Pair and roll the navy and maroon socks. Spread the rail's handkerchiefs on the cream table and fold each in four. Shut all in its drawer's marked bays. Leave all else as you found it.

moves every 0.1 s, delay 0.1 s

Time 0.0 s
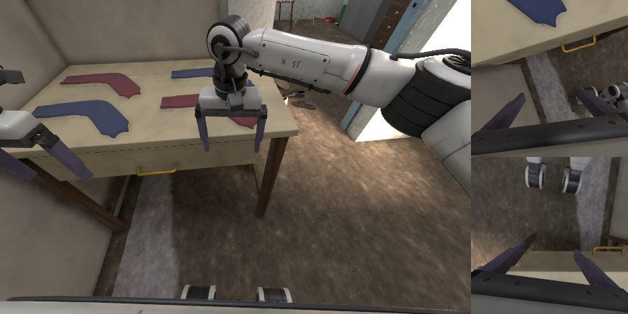C550 R499592335500600500400500503128e566531301 L397588309500600500600500497128e367514240 E502550

hold
E491495
E468482
E435464
E402445
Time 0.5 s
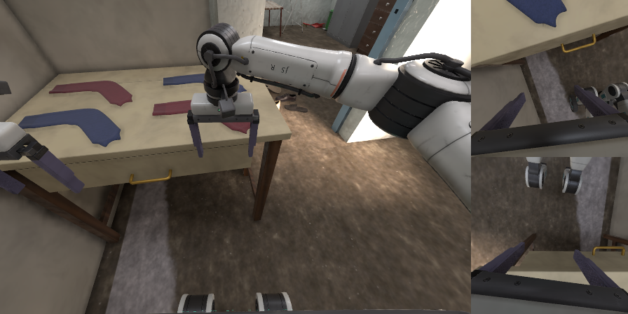C548 R491593334500600500400500496128e561532305 L391589300500600500600500504128e366515229 E497548

E377431
E363424
E363424
E377431
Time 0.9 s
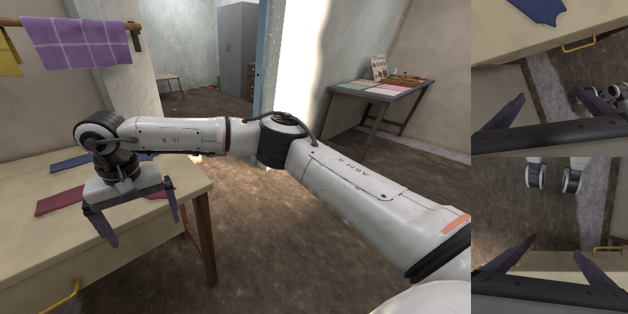C531 R440599311500600500416500446128e514538321 L371595232500600500584500554128e385522158 E467531

E404446
E440466
hold
hold
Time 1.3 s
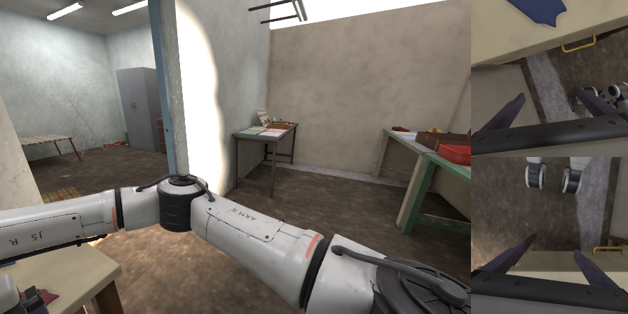C518 R412605279500600500444500417128e476544318 L379601179500600500556500583128e421527117 E444518

hold
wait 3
E499500
E485498
E459495
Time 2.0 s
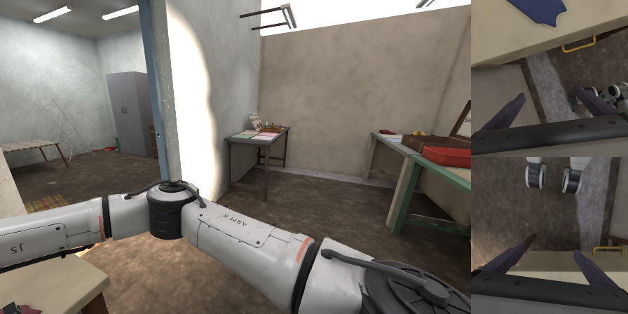C517 R410605277500600500446500416128e474544317 L381601176500600500554500584128e424527115 E443517

E433491
E420489
E429491
E455494
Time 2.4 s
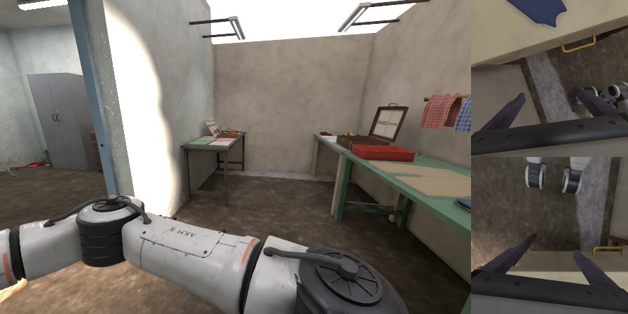C515 R400606250500600500471500404128e450545306 L399602145500600500529500596128e457528098 E427515

hold
hold
hold
hold
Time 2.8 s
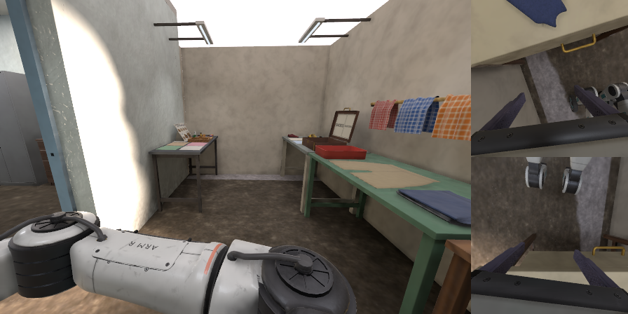C514 R398606239500600500482500402128e441545300 L408602134500600500518500598128e472529094 E420514

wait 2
E503500
E517500
E542499
E573498
E603497
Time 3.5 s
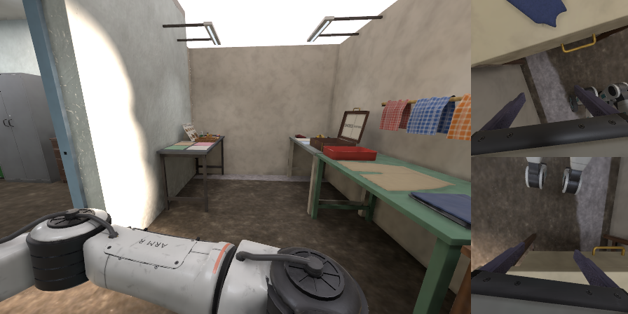C514 R399606246500600500475500403128e446545304 L402603140500600500524500597128e463529096 E424514

E628496
E646495
E656495
E658495
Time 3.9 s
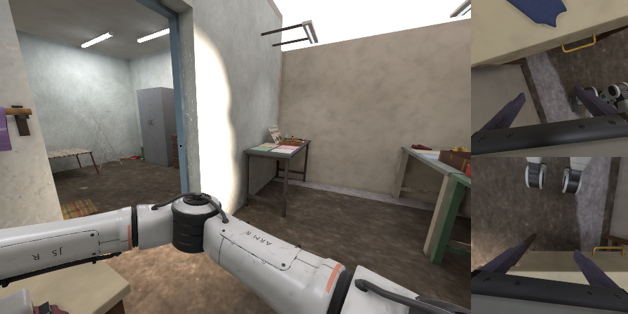C513 R422607293500600500431500427128e491546321 L373603199500600500569500573128e405529131 E454513

E650495
E634496
E611496
E582497
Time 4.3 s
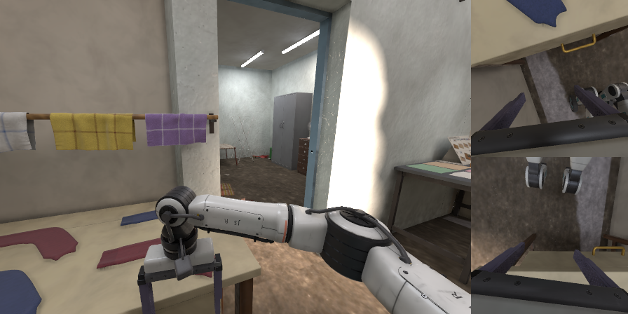C512 R481607328500600500401500485128e552546306 L385603284500600500599500515128e367529211 E492512

E550498
hold
hold
hold
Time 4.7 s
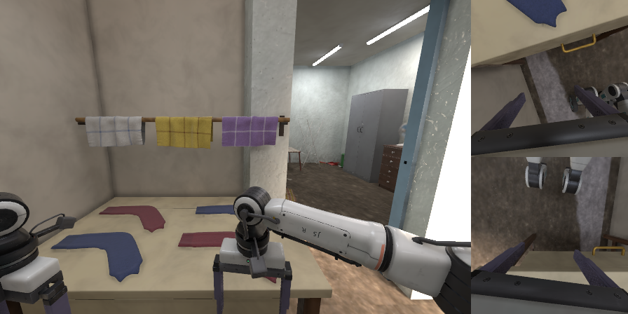C512 R510608329500600500401500514128e573547289 L406604314500600500599500486128e369530249 E508511

hold
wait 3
R500497500 L500497500
R500492500e500492500 L500492500e500492500
R500486500e500485500 L500486500e500485500
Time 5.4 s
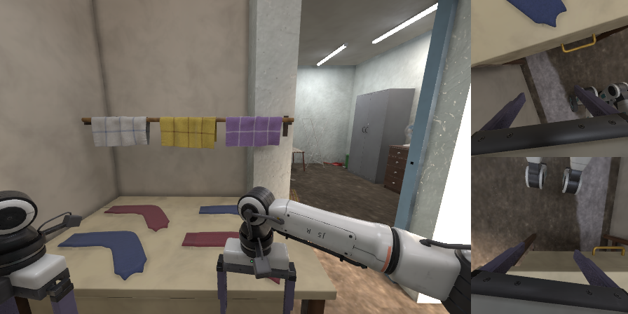C512 R511607329500600500401500515128e574546288 L407603315500600500599500485128e369530251 E509511

R500481500e500481500 L500481500e500481500
R500477500e500479500 L500477500e500479500
R500475500e500477500 L500475500e500477500
R500476500e500477500 L500476500e500477500
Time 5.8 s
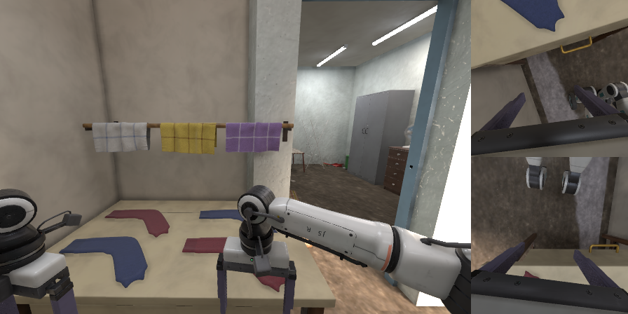C512 R511606329500600500401500515128e574546288 L407603315500600500599500485128e369529251 E509511

R500477500e500477500 L500477500e500478500
R500479500e500478500 L500479500e500478500
R500480500e500479500 L500480500e500479500
R500480500e500480500 L500480500e500479500
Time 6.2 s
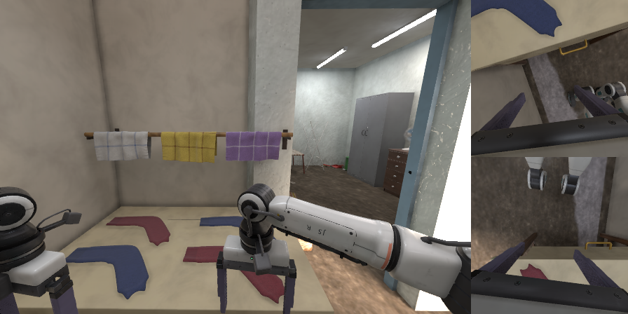C512 R511606329500600500401500515128e574546288 L407602315500600500599500485128e369529251 E509511

R500480500e500480500 L500479500e500479500
R500479500e500479500 L500478500e500479500
R500479500e500479500 L500479500e500479500
R500478500e500478500 L500479500e500479500
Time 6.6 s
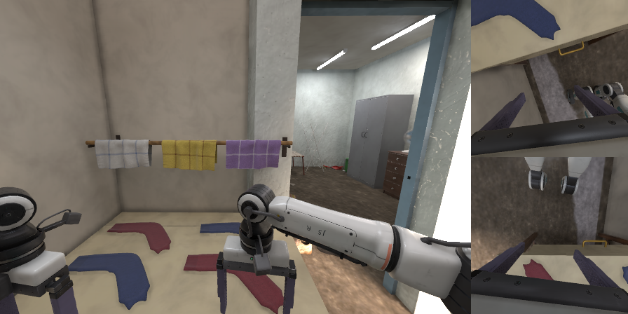C512 R511606329500600500401500515128e574546288 L407602315500600500599500485128e369529251 E509511

R500480500e500479500 L500480500e500479500
R500480500e500480500 L500480500e500479500
R500481500e500481500 L500481500e500480500
R500484500e500482500 L500485500e500482501
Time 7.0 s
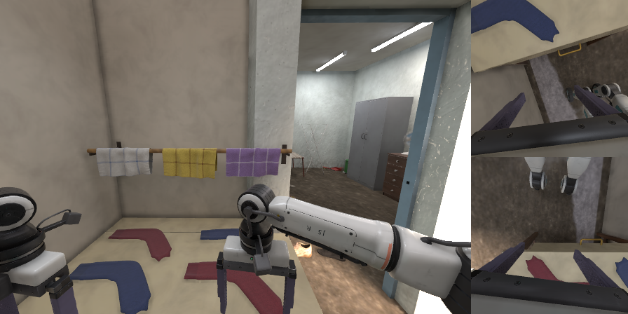C512 R511606329500600500401500515128e574546288 L407602315500600500599500485128e369529251 E509511

R500490500e500487500 L500490500e500486501
hold
hold
hold
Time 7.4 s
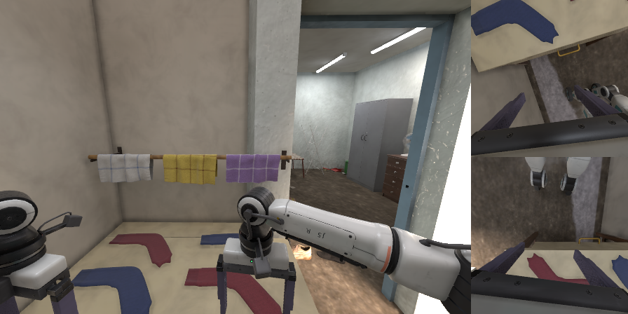C512 R511608329500600500401500515128e574547288 L407604316500600500599500485128e369530251 E509511

hold
hold
R502501499500503501500 L502501500
R503502498500507502496 L505502501501500500496
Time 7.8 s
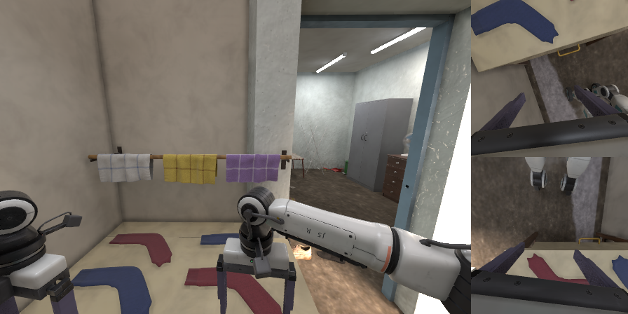C512 R511607329500600500401500515128e574547288 L407604315500600500599500485128e369530251 E509511

R504503497500509502500 L507503501502500500500
R505503497500510502494 L506503501502500500494
R505503497499511502500 L506504501502500499500
R506503497499511503497 L508504501502500499497
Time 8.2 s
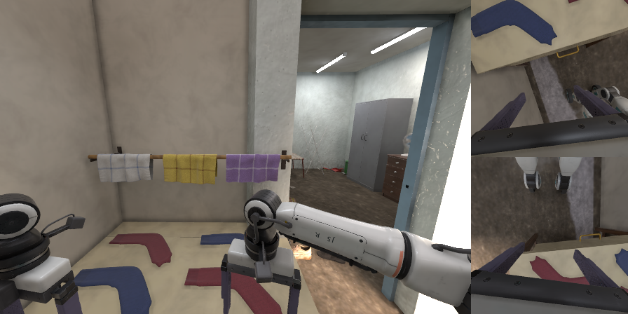C512 R513609328497600500404497527122e578548287 L409605316500600502599500485122e369529251 E509511

R505503496500512503500 L509504502
R506504496500513503497 L508504502502500500500
R506504496499513503500 L509505502503500500500
R507504496499513503497 L509505502503500499494
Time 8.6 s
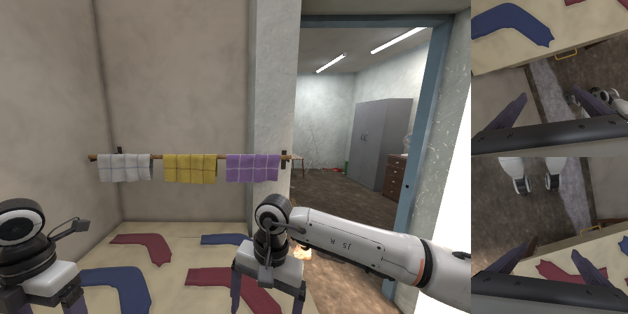C512 R516610327493600501411493545116e583550286 L413607317501600505599500485119e370528252 E509511

R507504496500514503500 L510505502502500499500
R507505496500515504497 L510505501502500499497
R507505495499516504500 L510505502503500500500
R508505495499516504497 L510506503503500500497
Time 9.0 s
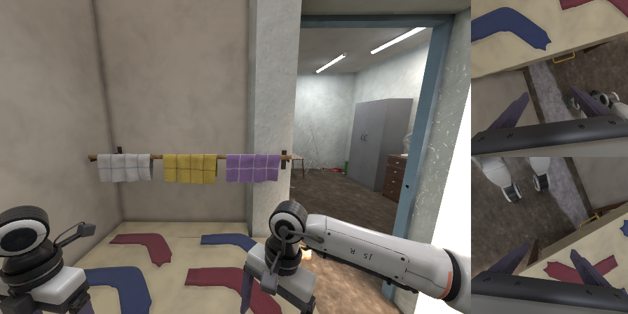C512 R519612325488599502423489563110e590552283 L417609317502600509599500485110e370528253 E509511

R508505496499516504500 L511506502503500499500
R508505496499516504496 L511506502503500499496
R508505495500516503500 L511506502503500500500
R508505495500517503496 L511506502503500500497
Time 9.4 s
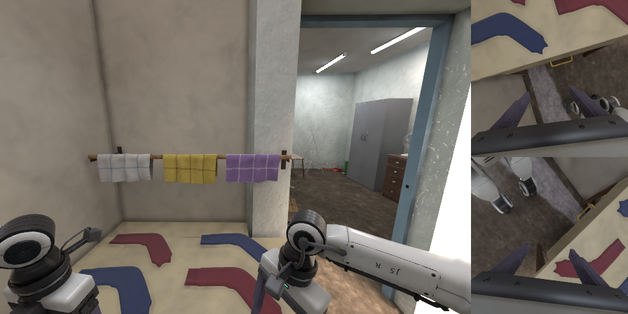C512 R522615323483598505442486580103e597555280 L422612318502599513599500485103e372526255 E509511

R509506495499518504500 L511506502503500499500
R509505495499518504497 L512506502503500499496
R509505495499517504500 L512506503503500499500
R509506496500517504496 L512506502503500499496
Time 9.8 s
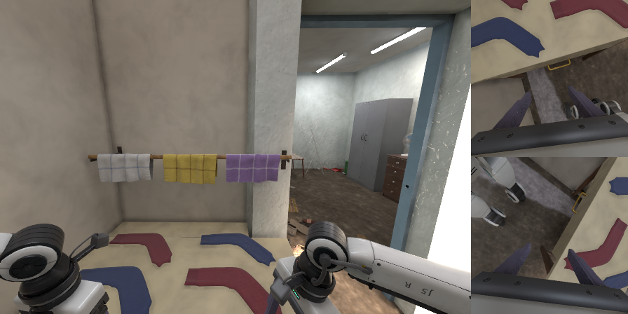C512 R526617321479597509467484593096e604557275 L427615319502598518599500486096e374524258 E509511

R509506496500518504500 L512507502503500500500
R509505496499518504496 L512506502503500500496
R510505495499518505500 L512506502503500499500
R510505495500518504497 L511506503503500499497
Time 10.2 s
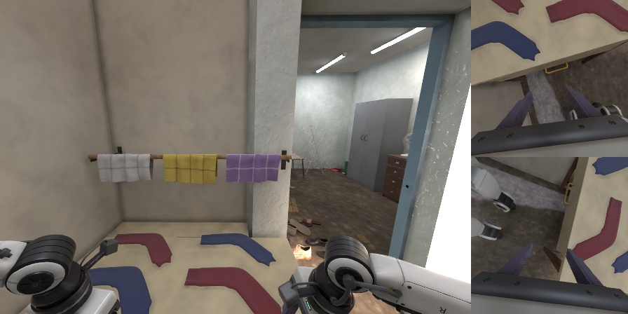C512 R530619319477596515494483598088e610560270 L432618320503598522599501486088e376522263 E509511

R509505495500517504500 L511506502503500499500
R509506496499517504496 L512507502503501499496
R509506496499517504500 L512507502503501500500
R510505496499517504497 L512506502503500500497
